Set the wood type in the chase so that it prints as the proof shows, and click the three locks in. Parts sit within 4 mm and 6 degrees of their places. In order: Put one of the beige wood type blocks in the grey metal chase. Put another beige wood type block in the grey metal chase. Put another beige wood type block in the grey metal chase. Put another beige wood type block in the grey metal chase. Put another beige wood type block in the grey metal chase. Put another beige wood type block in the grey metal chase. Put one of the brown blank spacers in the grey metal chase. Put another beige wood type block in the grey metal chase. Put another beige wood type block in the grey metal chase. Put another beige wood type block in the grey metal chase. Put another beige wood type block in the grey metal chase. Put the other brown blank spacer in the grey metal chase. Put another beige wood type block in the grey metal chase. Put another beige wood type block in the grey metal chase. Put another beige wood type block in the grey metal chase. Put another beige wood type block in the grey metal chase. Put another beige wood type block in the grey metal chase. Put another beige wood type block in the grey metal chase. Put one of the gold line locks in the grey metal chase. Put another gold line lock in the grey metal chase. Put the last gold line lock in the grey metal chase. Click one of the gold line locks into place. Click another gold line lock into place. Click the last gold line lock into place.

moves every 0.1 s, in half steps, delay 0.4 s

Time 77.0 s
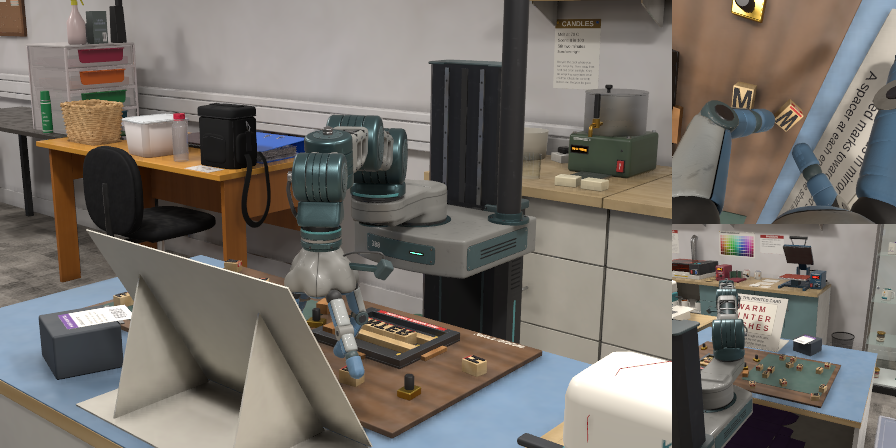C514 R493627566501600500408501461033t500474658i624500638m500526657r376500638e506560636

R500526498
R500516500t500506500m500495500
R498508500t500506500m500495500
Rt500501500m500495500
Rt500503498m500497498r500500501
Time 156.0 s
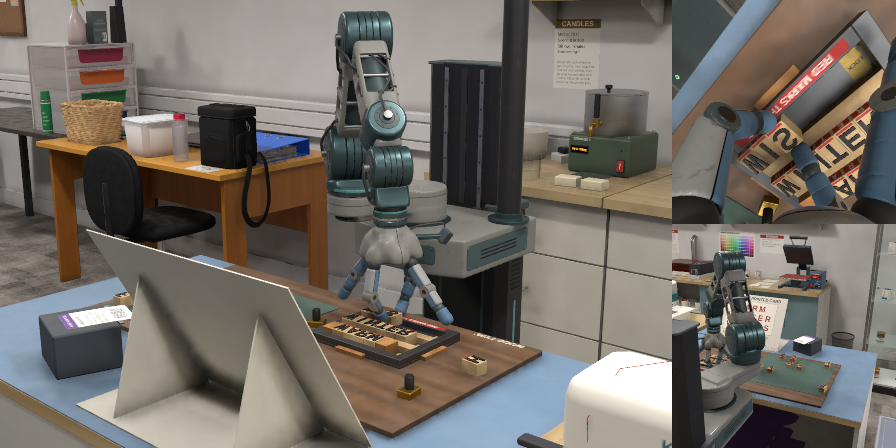C514 R523635634502600500432502426029t500476658i620500642m500524658r384500645e512517682

R500490502t500499500m500501500
R502486500t500497500i502500499m500504500r497500497
R502478498500496500500i503500497m500502500r494500495
R510470482500484500500r494500495
R521466465500470500500i503500497r495500496
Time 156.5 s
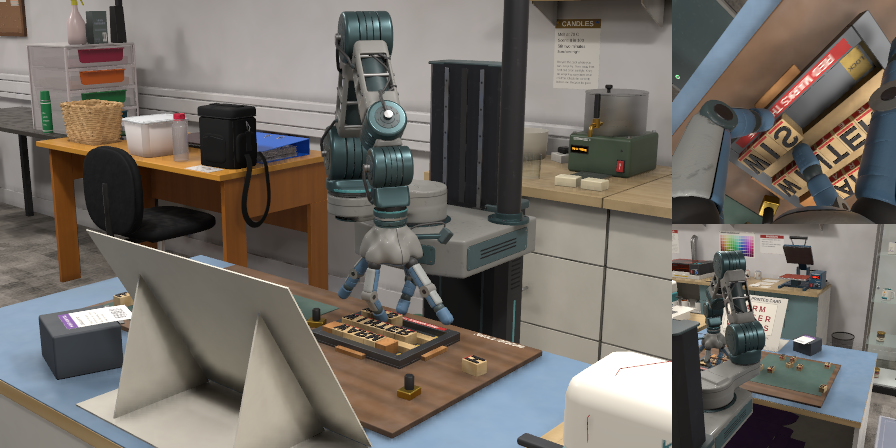C514 R523634634502600500432501426037t500472658i620500642m500528657r384500645e512517683

R536474437500446502500r497500497
R548484415500426502500r498500498
R557494402498414500500
R561500398498410500500
R559500398498408502500e542548423
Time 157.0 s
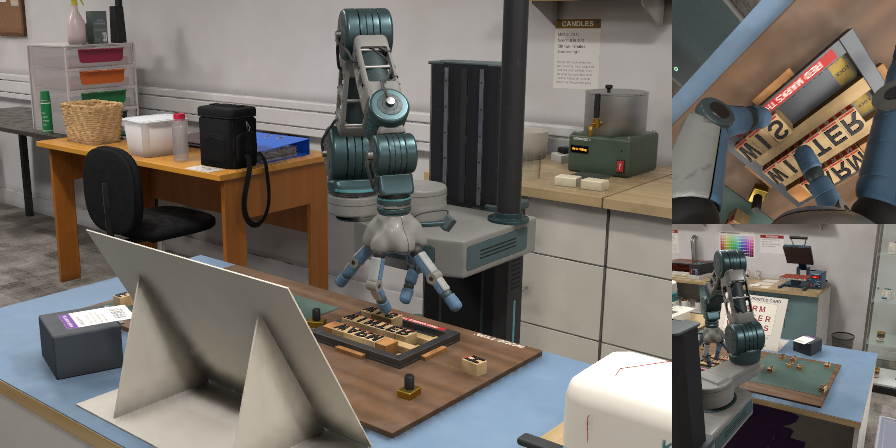C514 R526627629502600500445501416041t500470658i623500639m500530657r378500640e514516681

R561500396498410502500
R557502402498414500500
R553502409498420500500
R540500433496440500500
R525500459496462500500
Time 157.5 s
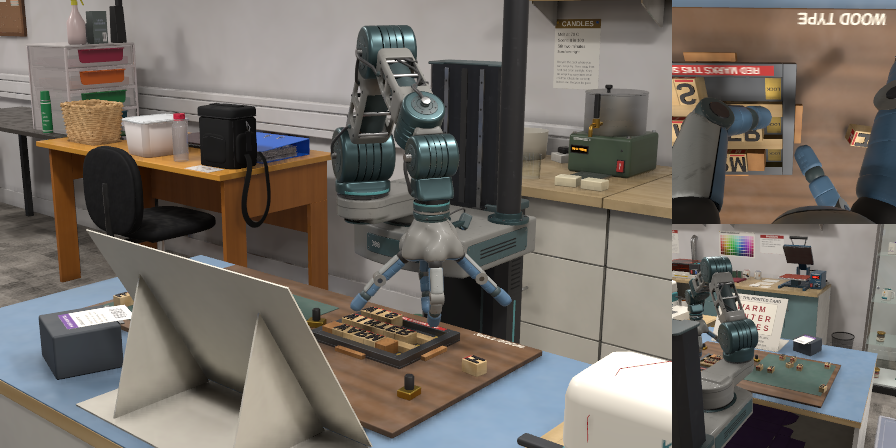C514 R540626602500600501522501403041t500470658i624500638m500530657r377500638e524528661

R511500480
R502500494498496500500
R500500500
hold
hold
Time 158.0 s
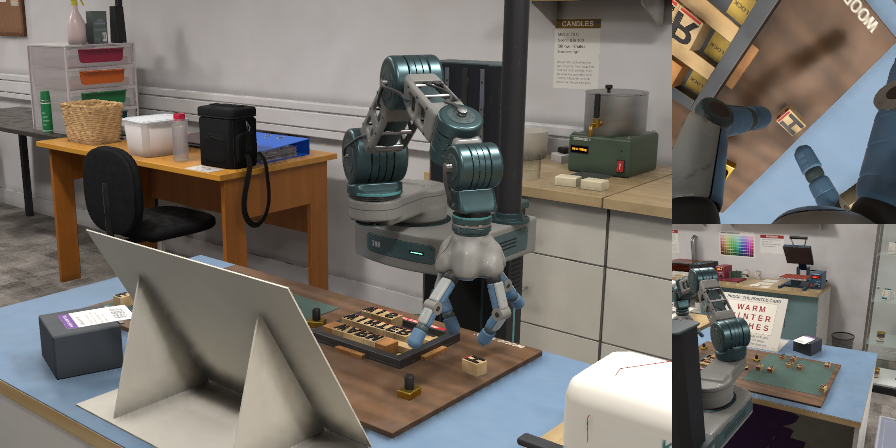C514 R551626585500600501570500429041t500470658i624500638m500530657r377500638e532536649

R500504500
R502512500
R504524500
R506532500500502500500
R506536500
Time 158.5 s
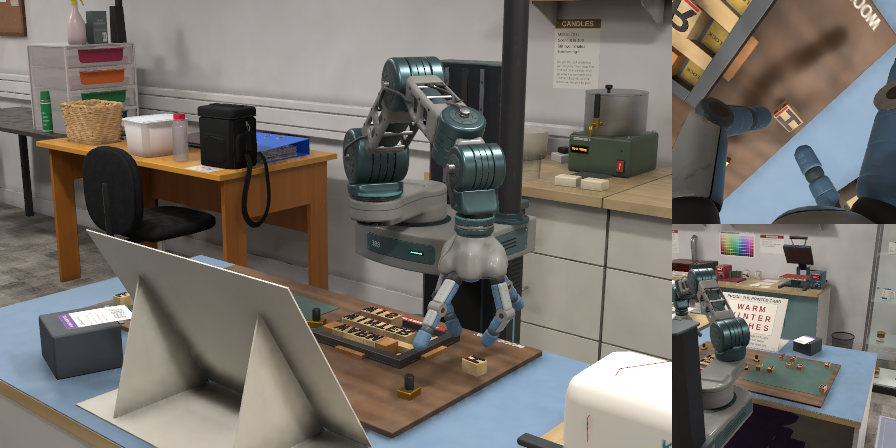C514 R551627584500600500570500429041t500470658i624500638m500530657r377500638e532536649

R504534500t500506500m500495500
R502526500
R500516500t500506500
R500508500t500506500m500495500
Rt500506500m500495500
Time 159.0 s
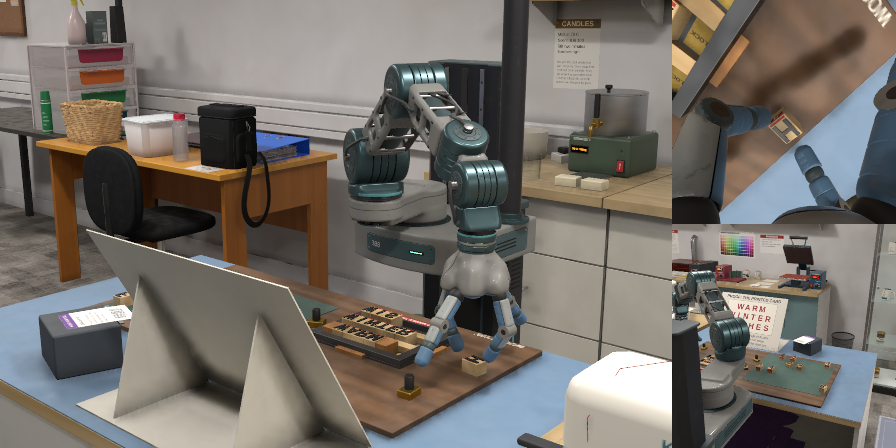C514 R552635584500600500570500428039t500471658i624500638m500529657r377500638e533540647

Rt500502499m500498499
Ri498500502m500497498r502500502
Rt500501498i497500503r503500503
Rr503500503
Ri497500502r505500504
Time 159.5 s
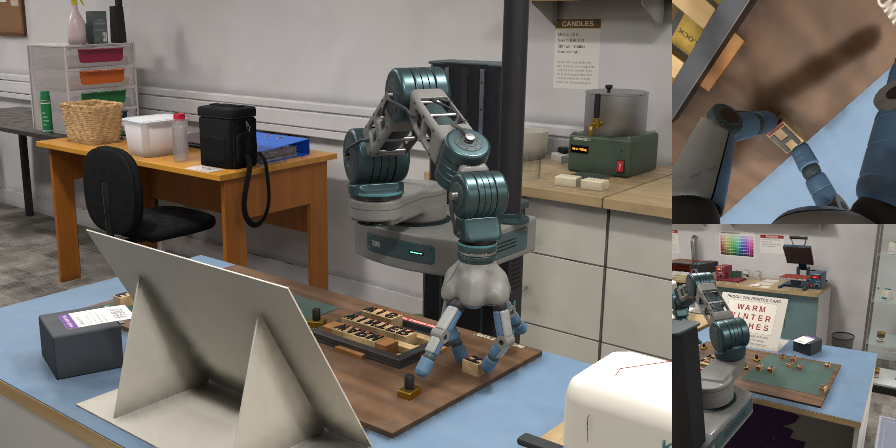C514 R552637584500600500570500428029t500477659i624500638m500525658r377500638e534540647

R500492500
R500482500i498500502r504500503
R500468500i496500503
R498460504500504500500
R492458516500514502500
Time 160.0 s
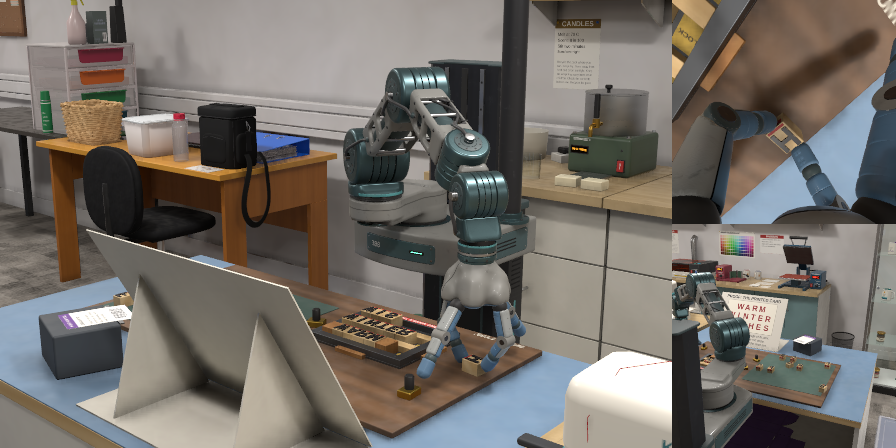C514 R552636584500600500570500428029t500477657i620500642m500525657r382500643e534540647

R481460533498530502500
R470468555496552502500
R458480577494572502500
R452490589492582502500
R449496593492586502500
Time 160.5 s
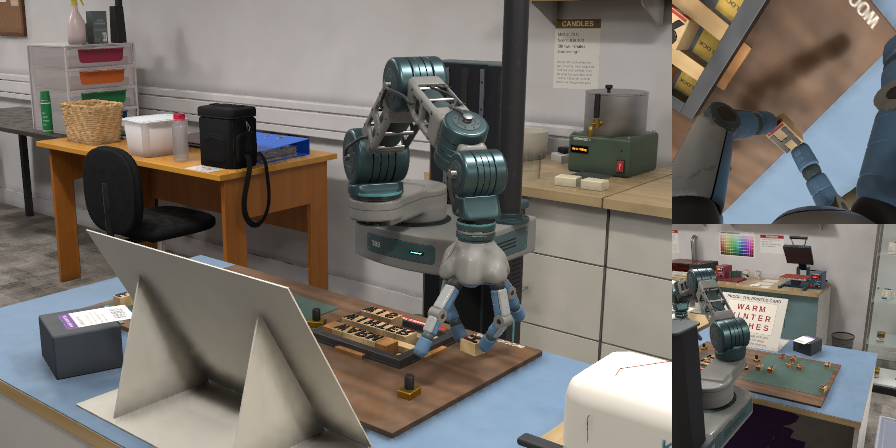C514 R551627587499600499561500421029t500477657i616500645m500525657r384500644e532534652

R449498595492588502500e462464583
R451500595492586500500e462470581
R451504591490582498500e466470575
R456512581490576498500
R468518559494556498500
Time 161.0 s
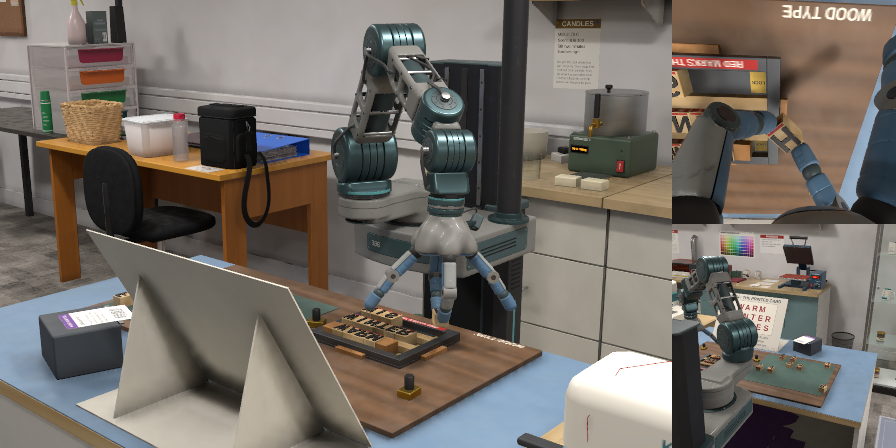C514 R539624610495600493492492401029t500477657i616500645m500525657r384500644e523521672

R481520537496536498500
R492514518
R496506506500504500500
hold
hold
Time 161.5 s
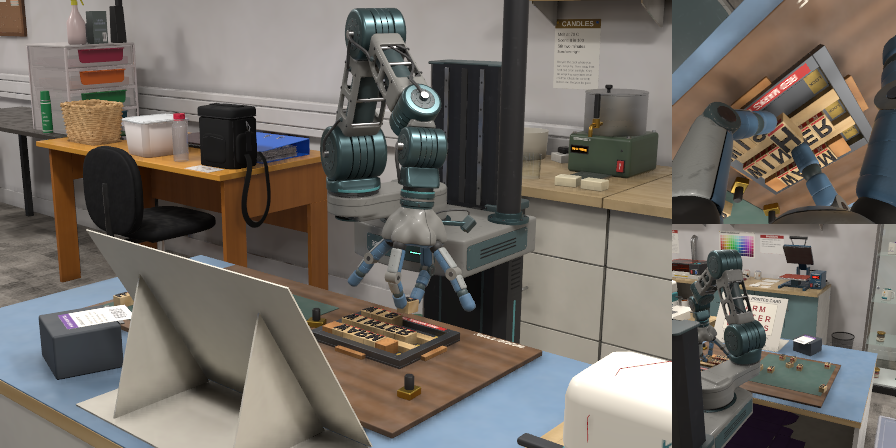C514 R529627628491599489439486422029t500477657i616500645m500525657r384500644e517516686

hold
hold
R504510500498500502500
R504520500
R502522502498500502500
R500516502
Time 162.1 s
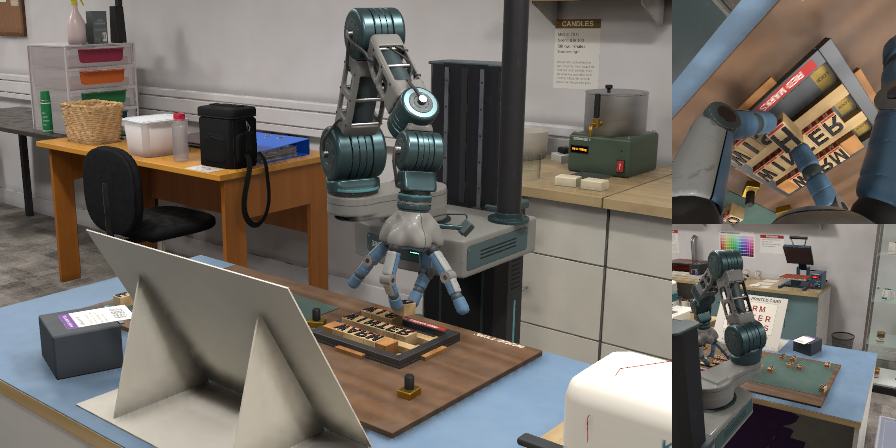C514 R528628629491599489437486424029t500477657i616500645m500525657r384500644e516516687

R500510504
R500508504
R500504504
R500502504502500498500
R498502502508500494500
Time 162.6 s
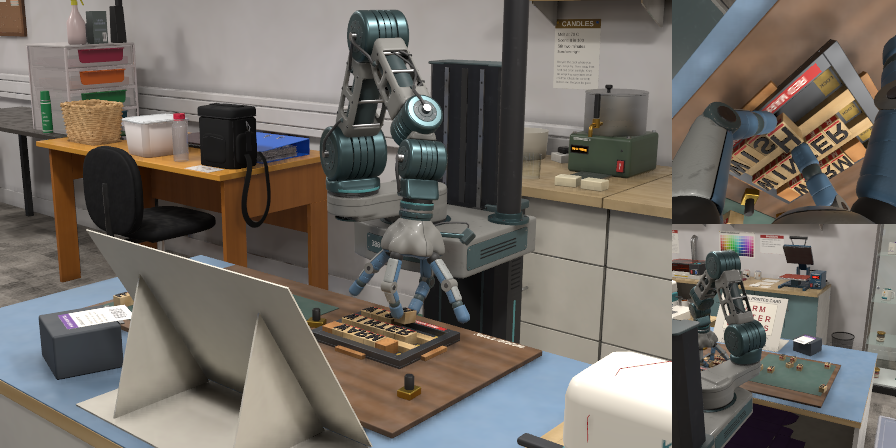C514 R529632629490599487437484424029t500477657i616500645m500525657r384500644e518517684

R494504500512500490500
R492506498512500488500m500496499
R494506498512500488500m500496498
R494506500508500492500
R496506502
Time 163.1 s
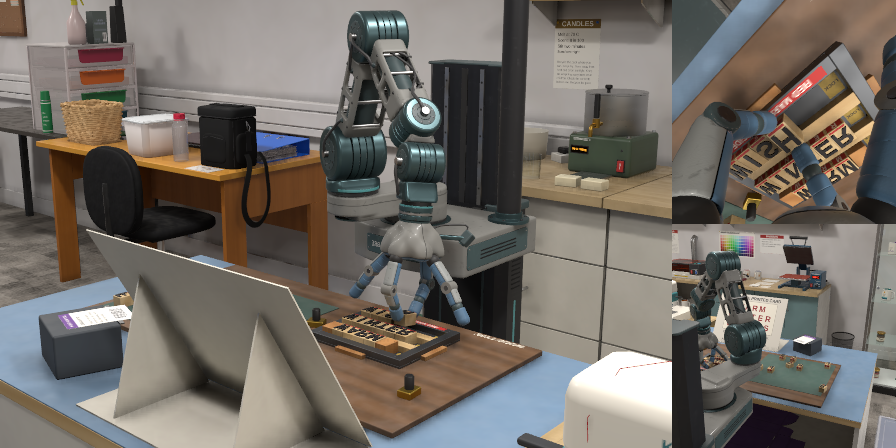C514 R529633630493599491437488423029t500477657i616500645m500525657r384500644e517517683

hold
hold
hold
R500500500t500501500m500498500
Rt500501500m500501500
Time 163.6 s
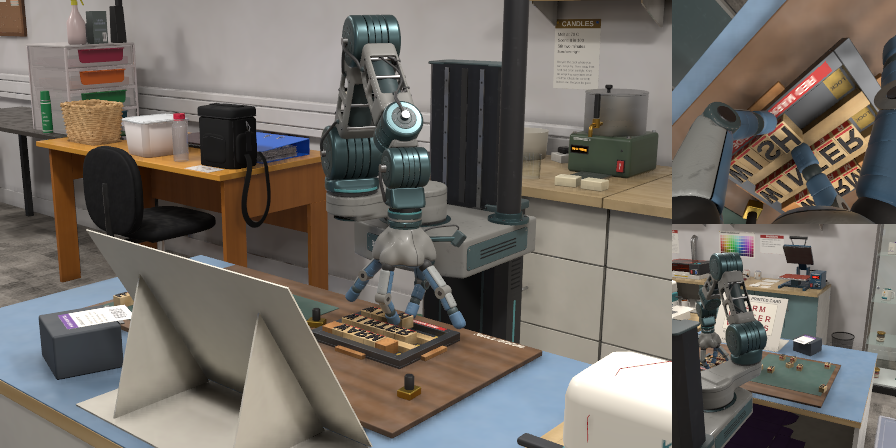C514 R527635630499600498436498423029t500477657i616500645m500525657r384500644e515519680

Rt500498500m500502500
Rt500497500m500503500
R500496502t500497500
R502490502t500499500m500500499
R502484502t500496500i502500498m500501500r498500498
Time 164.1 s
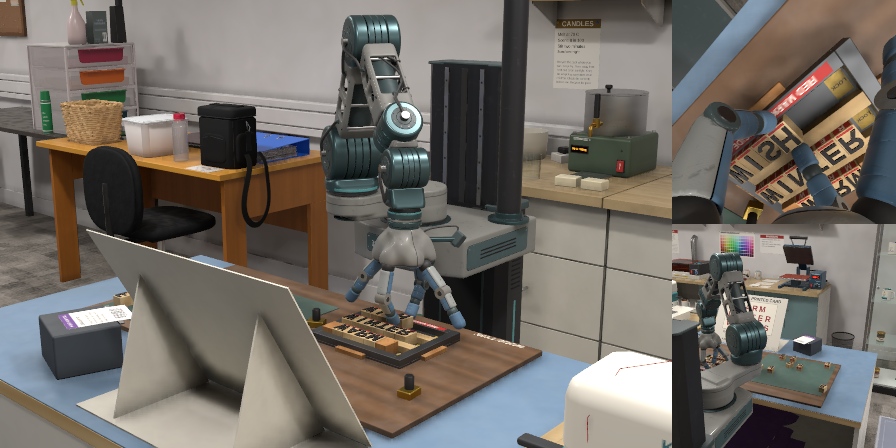C514 R527635630499600498436498423030t500477657i616500645m500526657r384500644e515519680

R498478504500502500500i505500496m500502500r495500496
R484470514500516500500i506500495r494500495
R465466527500534498500
R439472548500558498500i504500497r497500497
R416484566500578498500i503500498r498500498
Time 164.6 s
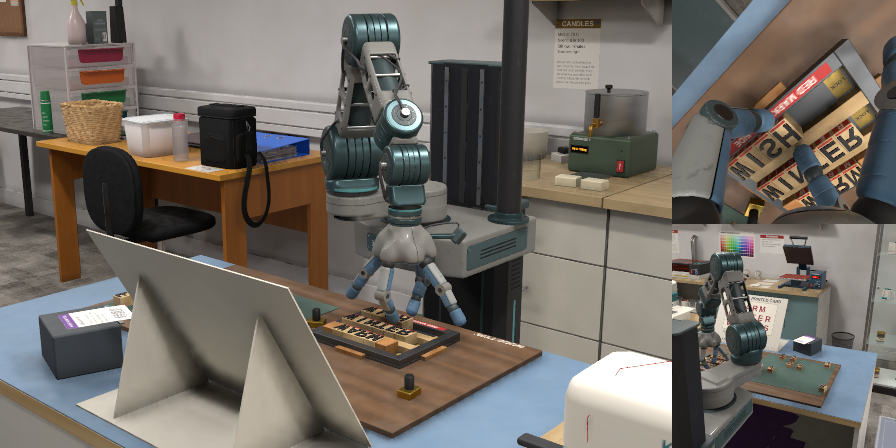C514 R527633630499600498436498423036t500472657i617500644m500528657r383500644e514517683

R402494577500590498500r498500499
R398498581500594498500
R398500583502596498500
R398500581502598498500
R398500581502598498500e468498569
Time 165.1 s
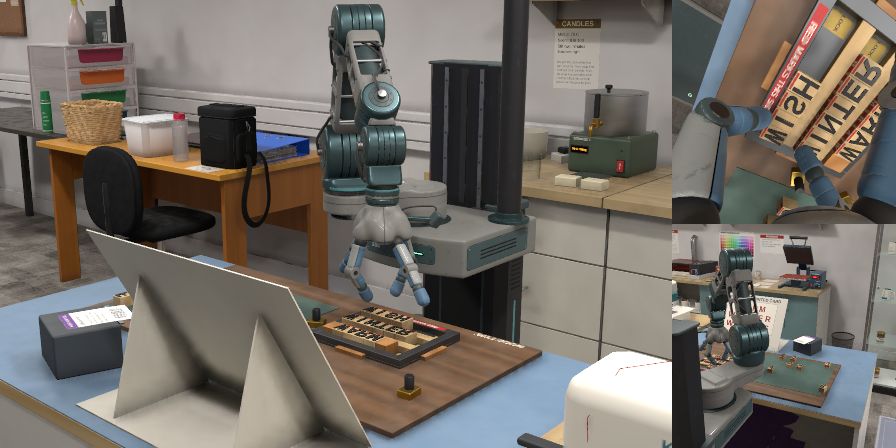C514 R513626642499600497408498461040t500470657i624500638m500530657r377500638e505512699

R398500583502596498500e466502569
R398500583502596500500e472502561
R398500581500596500500
R398500579500596500500
R398500583502596500500
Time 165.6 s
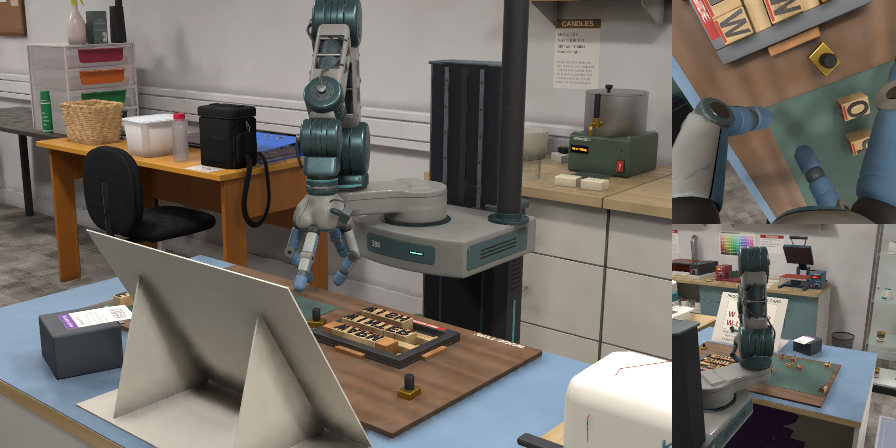C514 R486626664500600498412501548040t500470657i624500638m500530657r376500638e496511718

R398500581502596500500
R398500579502596500500
R398500581500596500500
R400500581500596500500
R404498577502592500500
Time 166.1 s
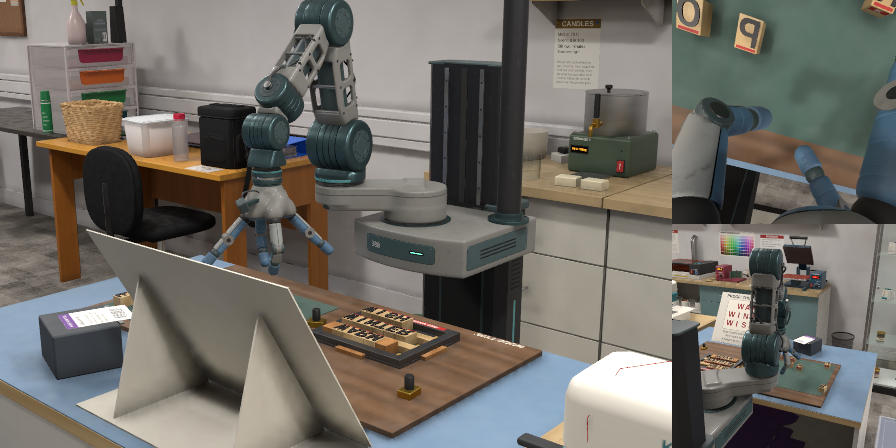C514 R459626686500600499482501598040t500470657i624500638m500530657r376500638e490512728

R412500570502582500500
R435500552502560502500
R459500533502538502500
R482500514500518502500
R494500504
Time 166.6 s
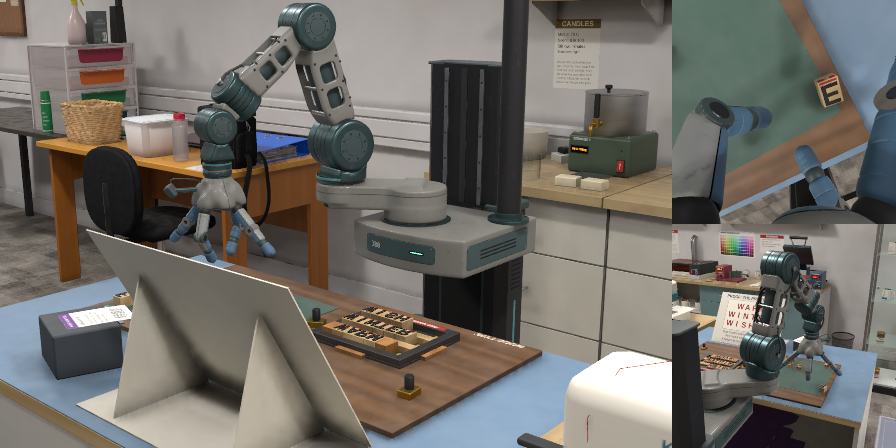C514 R433626707501600500564500577040t500470657i624500638m500530657r376500638e479514733

hold
hold
hold
hold
R502500498
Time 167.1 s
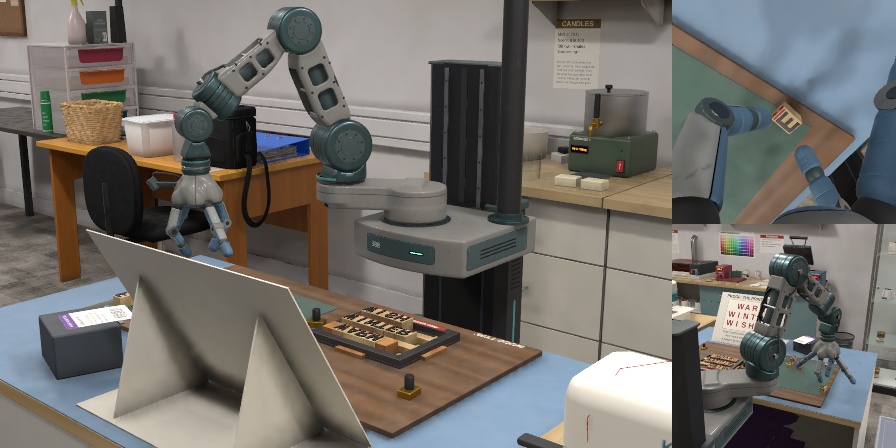C514 R425626713500600500581500558040t500470657i624500638m500530657r376500638e476515734

hold
hold
hold
R502504500
R502512502
R504522504
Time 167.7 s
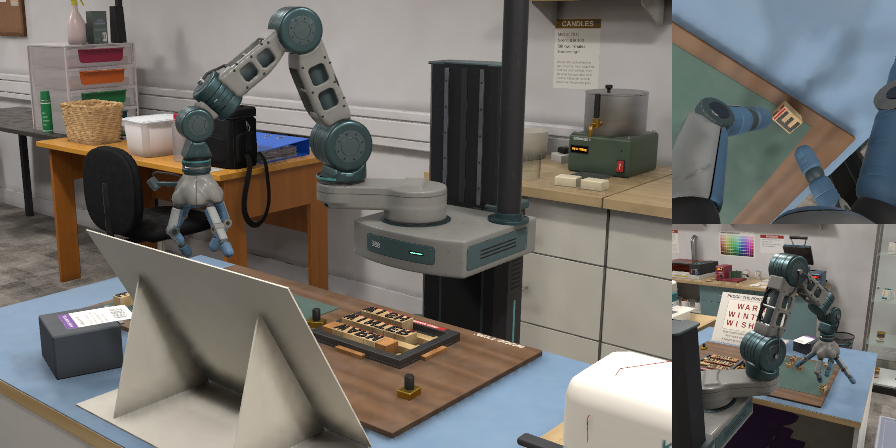C514 R425626713500600500581500559040t500470657i624500638m500530657r376500638e477515733

R504530506
R502534504
R500534502t500505500m500496500
R500526502
R502516502t500505500m500496500
